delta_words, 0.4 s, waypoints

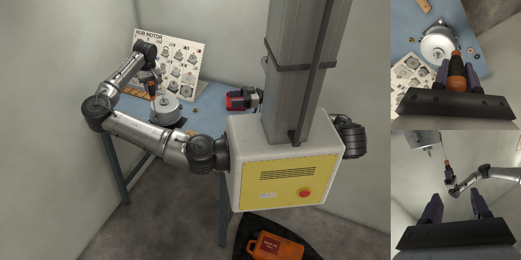R 122 914 1132, -99 0 -10, 10 0 -99, 56. L -223 856 1154, 0 100 0, -94 0 -35, 29. Base. Camera 1922, -3 69 72, 100 4 0

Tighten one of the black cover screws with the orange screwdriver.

R right 0 ccw 1 L right 1 down 2 cw 52 close 6 B501500500
